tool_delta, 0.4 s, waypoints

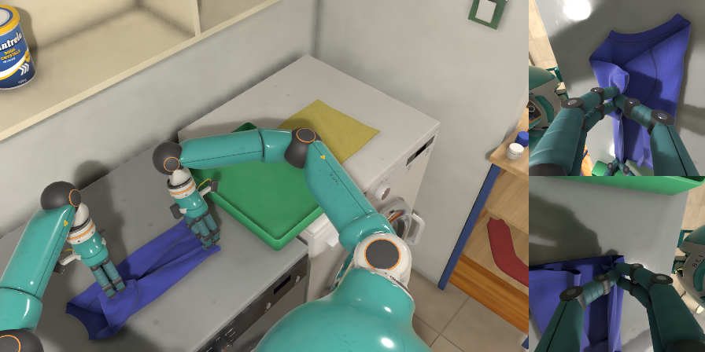R -146 963 710, 28 93 -25, 68 -38 -63, 0, tips 0 -5 143, 12 7 145, -12 6 145. L -330 932 566, 27 93 -25, -55 36 75, 0, tips 0 6 143, 12 -7 146, -12 -6 145. Base. Camera 1003, -1 72 69, 100 1 0

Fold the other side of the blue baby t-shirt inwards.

R500492501493500500501t500508496i500492496m500492496 L505526502507499513500t500491496i500509496m500509496 B500500500
